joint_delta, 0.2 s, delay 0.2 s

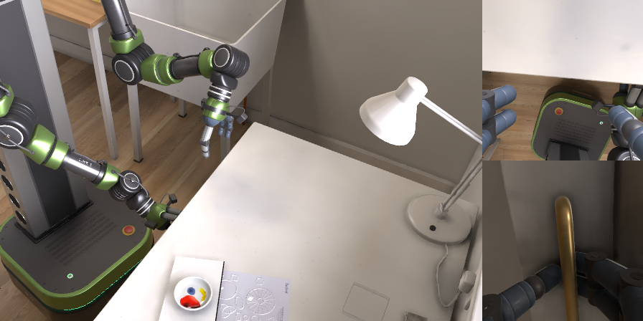R joints -43 10 43 -79 -25 98, 559 68 31, 98 21 4, -4 0 100, 0, tips 0 -9 143, 12 8 145, -12 9 145. L joints 10 8 110 43 -110 110, 500 223 229, 0 0 -100, 21 -98 0, 82, tips 0 50 146, 12 -49 147, -12 -49 147. Torso joints 591. Base. Camera 1190 -567 1191, -43 57 -70, 77 64 5

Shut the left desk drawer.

R493485522514493489527t500486503i500513502m500512502 L500499502500500500501t500500500i500500500m500499500
